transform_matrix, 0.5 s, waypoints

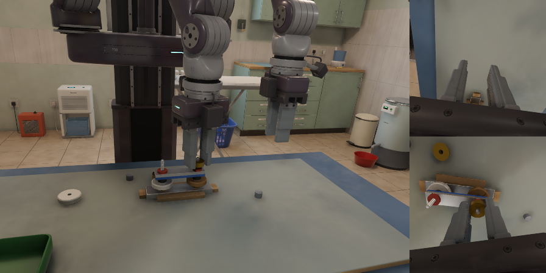R 472 58 81, -1 -1 -100, -32 95 0, 25. L 451 233 121, 0 0 -100, 100 -1 0, 33. Base. Camera 952 -72 308, -90 26 -34, 26 96 6
right matrix: -0.947 -0.323 -0.008 0.472 -0.323 0.947 -0.005 0.058 0.009 -0.002 -1.000 0.081; gripper: 0.025
left matrix: 0.010 1.000 0.003 0.451 1.000 -0.010 -0.003 0.233 -0.003 0.003 -1.000 0.121; gripper: 0.033
base: 0.000 0.000 0.000

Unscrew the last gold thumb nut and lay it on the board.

right matrix: -0.032 -0.999 -0.005 0.472 -0.999 0.032 -0.004 0.057 0.004 0.004 -1.000 0.080; gripper: 0.021
left matrix: 0.010 1.000 0.004 0.452 1.000 -0.010 -0.003 0.232 -0.003 0.004 -1.000 0.121
base: 0.000 -0.001 0.001
